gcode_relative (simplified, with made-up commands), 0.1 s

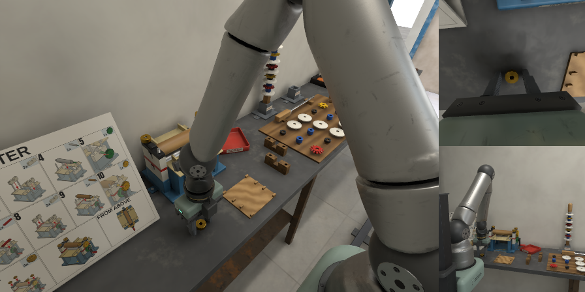R 406 47 14, 0 0 -100, 1 -100 0, 44. Base. Camera 111 284 569, 55 -56 -62, -70 -72 2

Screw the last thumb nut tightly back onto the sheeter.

G91 G1 X0.0 Y0.0 Z0.0 A0.0 B0.0 C0.0 S6.4
